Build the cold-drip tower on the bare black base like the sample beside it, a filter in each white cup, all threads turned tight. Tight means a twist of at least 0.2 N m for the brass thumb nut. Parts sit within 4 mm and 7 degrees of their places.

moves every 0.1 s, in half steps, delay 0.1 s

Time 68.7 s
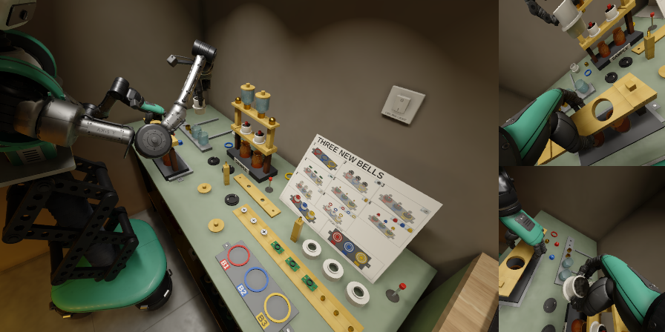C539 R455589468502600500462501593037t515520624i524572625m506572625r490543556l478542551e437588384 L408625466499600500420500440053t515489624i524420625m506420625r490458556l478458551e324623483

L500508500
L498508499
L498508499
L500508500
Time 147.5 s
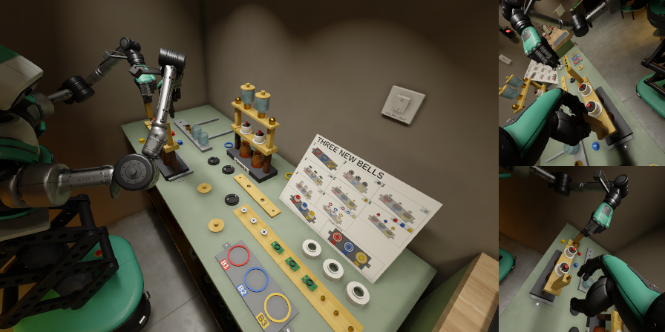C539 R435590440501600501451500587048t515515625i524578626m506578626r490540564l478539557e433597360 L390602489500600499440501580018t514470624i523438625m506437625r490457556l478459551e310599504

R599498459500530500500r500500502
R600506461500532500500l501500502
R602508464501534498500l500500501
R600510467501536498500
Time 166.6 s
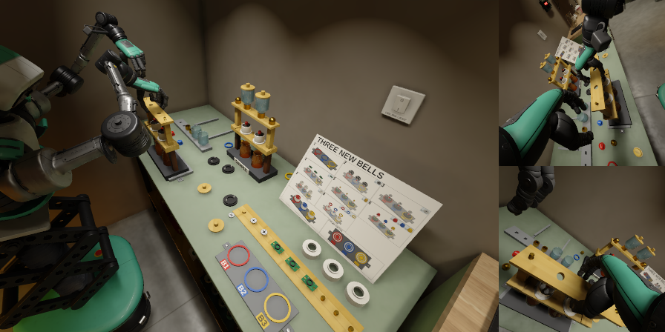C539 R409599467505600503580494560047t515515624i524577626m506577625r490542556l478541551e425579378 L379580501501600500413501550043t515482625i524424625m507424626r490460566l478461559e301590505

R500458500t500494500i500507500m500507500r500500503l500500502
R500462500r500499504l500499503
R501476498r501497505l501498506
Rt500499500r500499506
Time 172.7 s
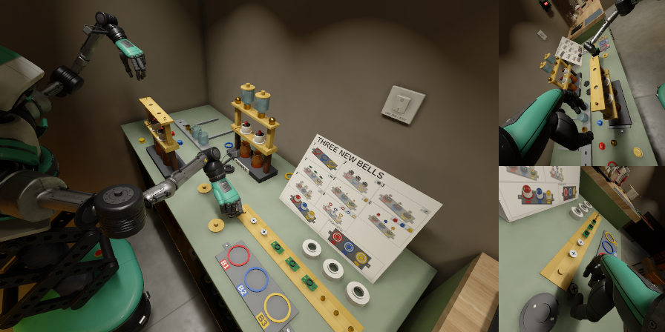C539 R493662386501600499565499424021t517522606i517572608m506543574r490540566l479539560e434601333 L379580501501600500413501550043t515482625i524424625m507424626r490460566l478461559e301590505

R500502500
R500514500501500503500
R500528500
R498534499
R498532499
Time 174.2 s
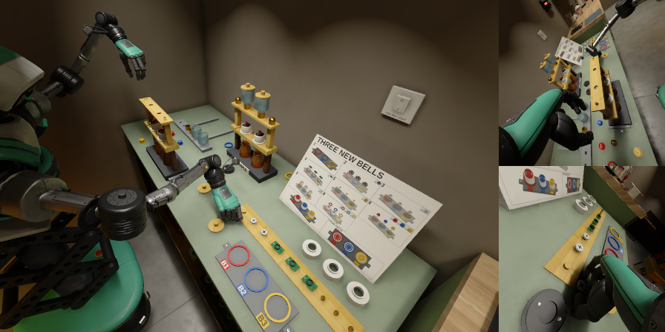C539 R493670386500600500565500424021t517522606i517572608m506543574r490540566l479539560e434604334 L379580501501600500413501550043t515482625i524424625m507424626r490460566l478461559e301590505

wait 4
R501502498
hold
R498502499
R498502499
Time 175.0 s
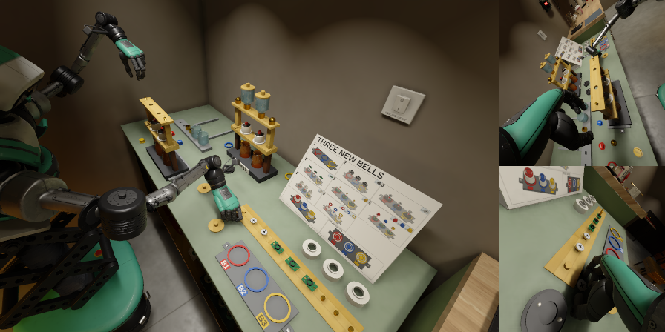C539 R493670386500600500565500424021t517522606i517572608m506543574r490540566l479539560e434604334 L379580501501600500413501550043t515482625i524424625m507424626r490460566l478461559e301590505

hold
R500502500
R500502500
R500502500
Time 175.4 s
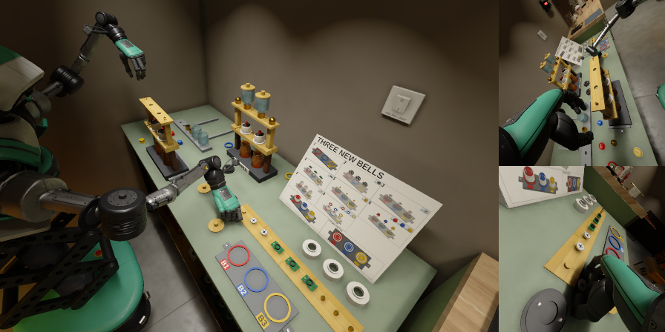C539 R493671386500600500565500424021t517522606i517572607m506543574r490540566l479539560e434604334 L379580501501600500413501550043t515482625i524424625m507424626r490460566l478461559e301590505

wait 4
Rt500505500i500495500
hold
hold
Ri500496501
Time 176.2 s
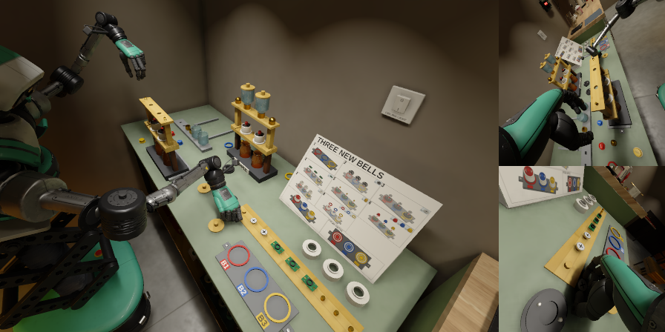C539 R493671386500600500565500424015t517526606i517568607m506543574r490540566l479539560e434605334 L379580501501600500413501550043t515482625i524424625m507424626r490460566l478461559e301590505

Rt500501500i500496501
R500502500t500501500i500496501
Rt500503500i500495500
Rt500504500i500495500
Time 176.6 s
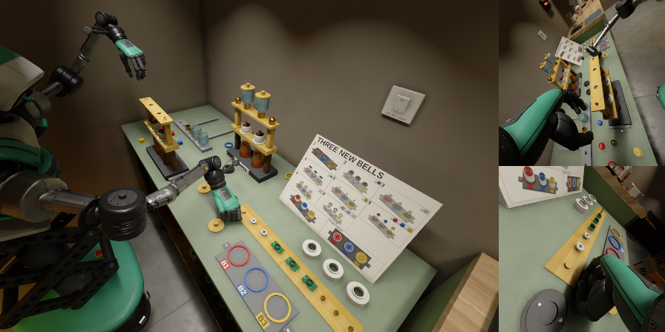C539 R493671386500600500565500424011t517528606i518564608m506543574r490540566l479539560e434605334 L379580501501600500413501550043t515482625i524424625m507424626r490460566l478461559e301590505

Rt501500500i500499500
R497502501t500502499i500498499m500500498r500500498l500500498
Ri501497498m500500497r500500497l501500497
R500500500t500504499i501496499m500500497
Rm500500497r500500497l501501497
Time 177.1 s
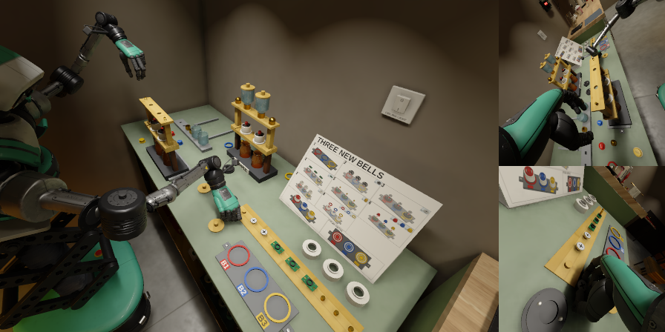C539 R493671386500600500565500424010t517529606i518564607m506543572r490540565l479539558e434605334 L379580501501600500413501550043t515482625i524424625m507424626r490460566l478461559e301590505

Rm500500497r500500497
R500502500m500500497l500500498
Rm500500497r500500497l500500498
hold
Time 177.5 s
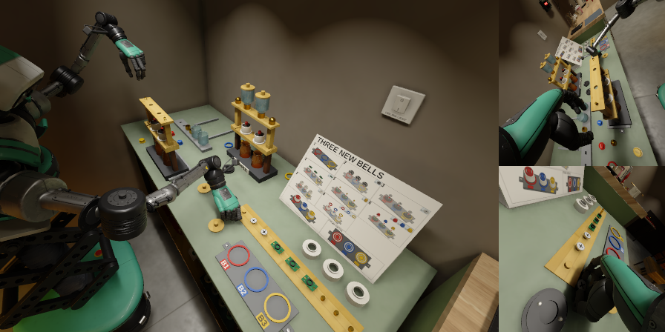C539 R493671386500600500565500424009t517529607i518564608m506543568r490540561l479540555e434605334 L379580501501600500413501550043t515482625i524424625m507424626r490460566l478461559e301590505

Rm500500497r500501498l500501498
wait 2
R500496500m500501499r500501499l500501499
R501492498
R501486498
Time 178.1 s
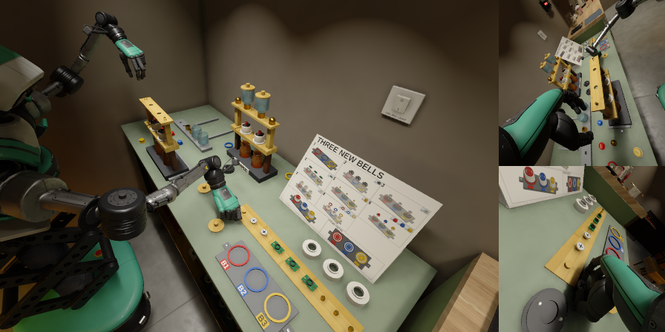C539 R493670386500600500565500424009t517529607i518564608m506544565r490541559l479541553e434604334 L379580501501600500413501550043t515482625i524424625m507424626r490460566l478461559e301590505

R500480500r499501499
R500478500
R500482500
R500490500
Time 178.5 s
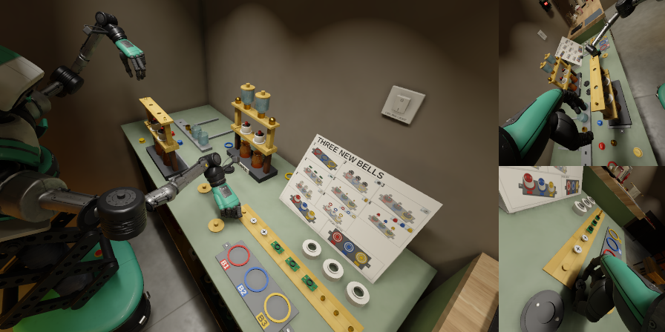C539 R493667386500600500565500424010t517529607i518563608m506544564r490542558l478542552e434603333 L379580501501600500413501550043t515482625i524424625m507424626r490460566l478461559e301590505

hold
hold
R504498501500492500500
R509498504500484500500
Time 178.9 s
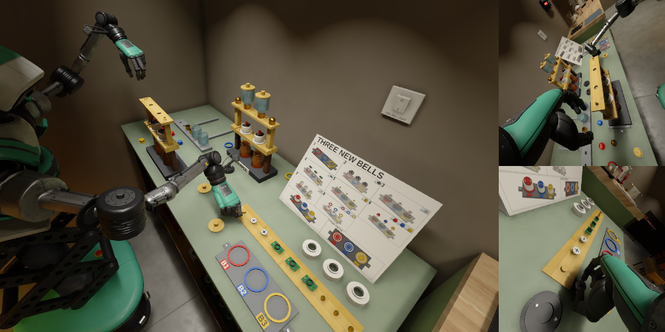C539 R493666386500600500565500424010t517529607i518563608m506544564r490542557l478542552e434603333 L379580501501600500413501550043t515482625i524424625m507424626r490460566l478461559e301590505

R516498504500474500500
R519498505500466500500
R521498506500464500500
R521498506502464501500
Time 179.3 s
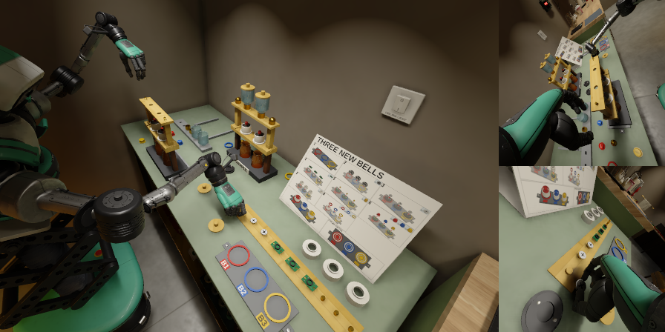C539 R496665387500600499577500436010t517529607i518563608m506544564r490542557l478542552e434603331 L379580501501600500413501550043t515482625i524424625m507424626r490460566l478461559e301590505

R521496506502464501500
R521496506501464498500
R521498508501464498500e496492483
R519498505500464500500e496492483
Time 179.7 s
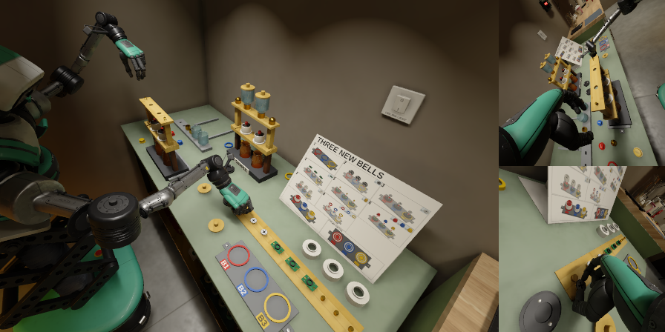C539 R501665389500600500591500459010t517529607i518563608m506544564r490542557l478542552e433602327 L379580501501600500413501550043t515482625i524424625m507424626r490460566l478461559e301590505

R518498505502466501500e496494483
R514502503502470501500
R510504502500478500500
R506506500500486500500
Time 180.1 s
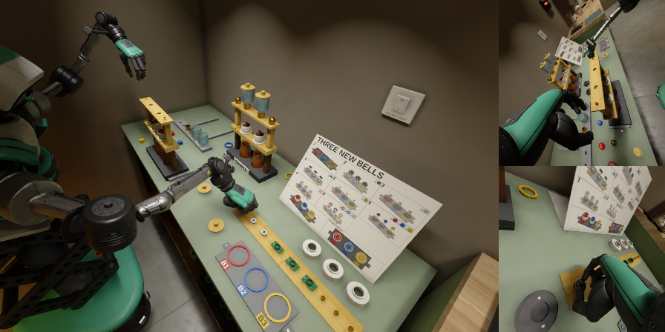C539 R504665390499600500599500483010t517529607i518563608m506544564r490542557l478542552e433601324 L379580501501600500413501550043t515482625i524424625m507424626r490460566l478461559e301590505

R502508501501488498500
R500508500503490499500
hold
R500500500500498500500
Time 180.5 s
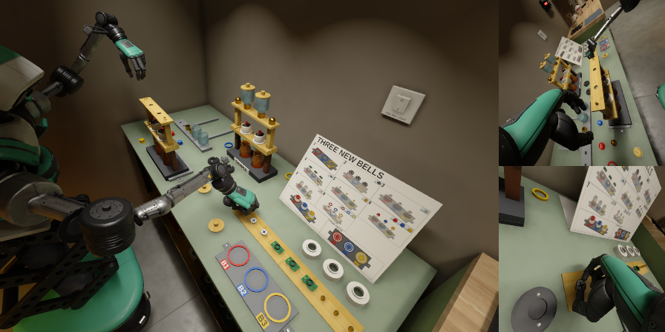C539 R505667390500600500600500493010t517529607i518563608m506544564r490542557l478542552e432602323 L379580501501600500413501550043t515482625i524424625m507424626r490460566l478461559e301590505

hold
hold
R498502499
hold
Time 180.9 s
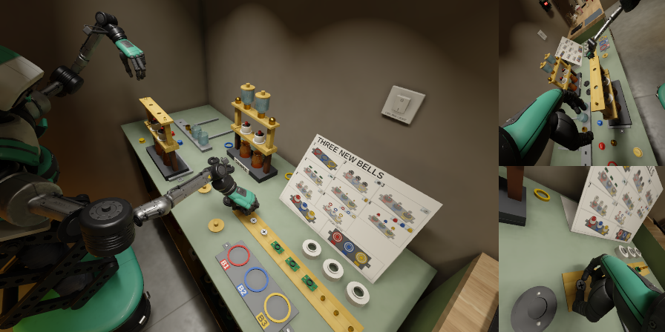C539 R505667390500600500600500494010t517529607i518563608m506544564r490542557l478542552e432602323 L379580501501600500413501550043t515482625i524424625m507424626r490460566l478461559e301590505

hold
R500502500i500497499
Rt500501500i500499500
Rt500499500i500501500
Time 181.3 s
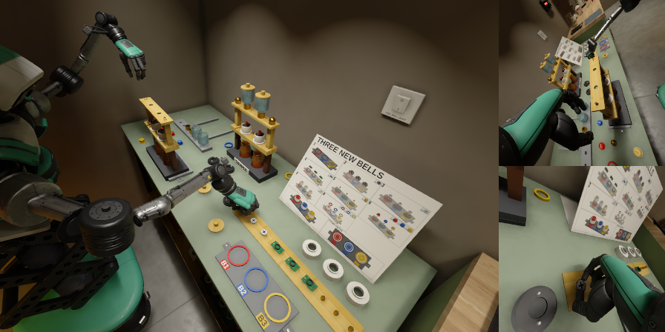C539 R505667390500600500600500494010t517529607i518563608m506544564r490542557l478542552e432602323 L379580501501600500413501550043t515482625i524424625m507424626r490460566l478461559e301590505

Rt500498500i500502500
Rt500497500i500503500
Rt500497500i500503500
Rt499495500i499506500m500500502r500500502l500500502
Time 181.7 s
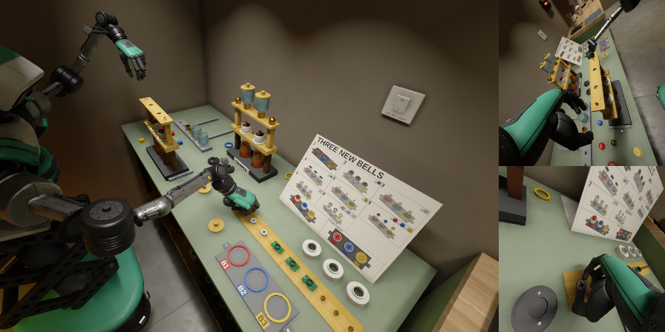C539 R505667390500600500600500494013t517527607i518566608m506544564r490542557l478542552e432602323 L379580501501600500413501550043t515482625i524424625m507424626r490460566l478461559e301590505

Rt499495500i499506500m500499506r500500503l500498504
Rm500499507r500499504l500499503
Rm500500506r500500504l501498504
Rm500500504
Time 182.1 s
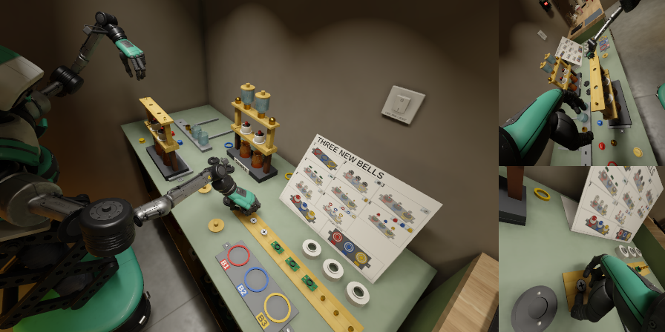C539 R505667390500600500600500494021t516522607i517572608m506543570r490541561l478540555e432602323 L379580501501600500413501550043t515482625i524424625m507424626r490460566l478461559e301590505

Rm500500503r500500502l501499503
Rr500500502
Rl500500502
R500498500r500500501
R500490500r500499501
R500478500
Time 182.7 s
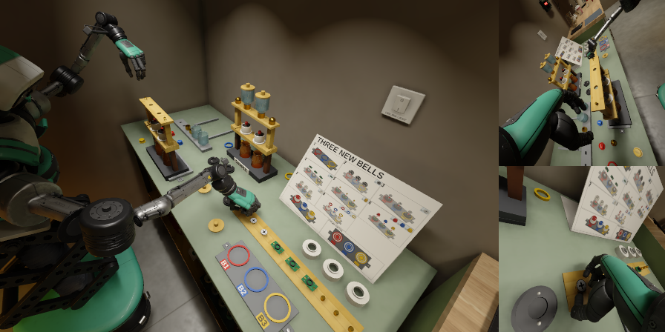C539 R505667390500600500600500494021t516521607i517572608m506543574r490542565l478539559e432602323 L379580501501600500413501550043t515482625i524424625m507424626r490460566l478461559e301590505

R498464499r500499501
R498456499
R500452500
R500456500
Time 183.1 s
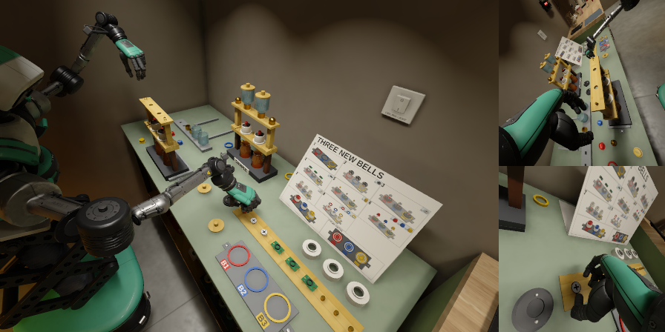C539 R505661390500600500600500494021t516521607i517572608m506543574r490540566l478539560e432600322 L379580501501600500413501550043t515482625i524424625m507424626r490460566l478461559e301590505

R500472500
R500490500
hold
hold
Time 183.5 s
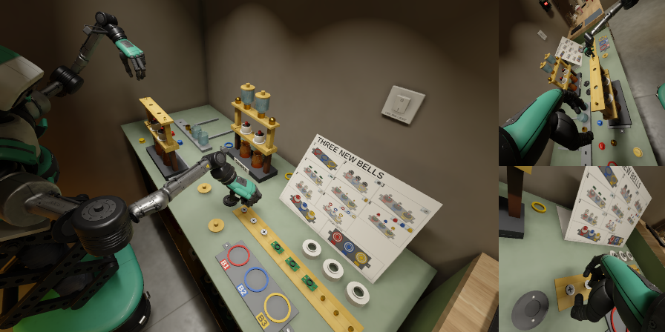C539 R505655390500600500600500494021t516521607i517572608m506543574r490540566l478539560e432599321 L379580501501600500413501550043t515482625i524424625m507424626r490460566l478461559e301590505

hold
Rt501498503i499504505m500500504
Rt501490512i500514514m499505522
Rt500478517i503526516m499528544
Rt499471512i506526510m500552544
Rt499476505i505518503m501553528
